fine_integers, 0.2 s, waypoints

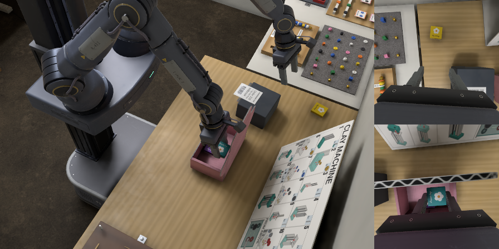R 519 -98 878, 24 0 -97, 0 -100 0, 45. L 612 275 892, 33 -6 -94, -17 -99 0, 64. Base. Camera 704 -685 1896, -26 50 -83, 89 46 0
51889,-9817,87823,-31172,-9,-3820,4481,61205,27494,89158,30531,-2634,5231,6379,0,0,0

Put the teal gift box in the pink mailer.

51935,-9851,87918,-31188,91,-3843,4122,67025,27128,89158,30707,-2178,4828,6379,56,62,0
